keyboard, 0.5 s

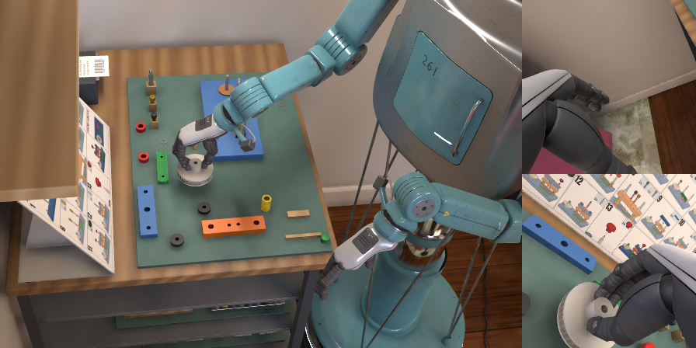R -47 1241 1087, -4 100 0, -100 -4 1, 19, tips 15 27 124, 25 61 126, 7 62 125. L 257 1184 770, 0 100 0, 84 0 55, 96, tips 15 12 123, 21 -106 124, 4 -106 125. Base. Camera 2105, 6 76 65, 100 -8 0

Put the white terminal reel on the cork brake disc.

R> d17 r70 w80 x15
